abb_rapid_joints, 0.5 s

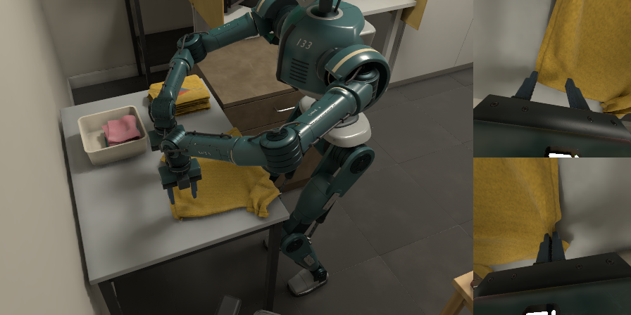R joints 72 14 -86 73 73 -85 -28, 510 -44 45, 0 -1 -100, 100 -6 0, 4. L joints 86 27 -105 79 90 -73 -39, 523 136 59, 0 -1 -100, -100 2 0, 55. Torso joints 389. Base. Camera 694 967 988, -28 -68 -68, -92 38 0
T_ROB_R: MoveAbsJ [71.5,14.5,-85.8,73.0,73.0,-84.7,-27.6], vmax, fine, tool0;
T_ROB_R: g_MoveTo 3.6;
T_ROB_L: MoveAbsJ [85.6,27.1,-104.8,79.1,89.6,-72.5,-38.9], vmax, fine, tool0;
T_ROB_L: g_MoveTo 55.2;
Set_torso [388.9];
Set_base [0.0,0.0,0.0];

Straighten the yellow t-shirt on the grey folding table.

T_ROB_R: MoveAbsJ [71.5,14.5,-85.8,73.0,73.0,-84.7,-27.7], vmax, fine, tool0;
T_ROB_R: g_MoveTo 2.8;
T_ROB_L: MoveAbsJ [81.7,24.7,-105.2,74.6,87.5,-69.4,-40.8], vmax, fine, tool0;
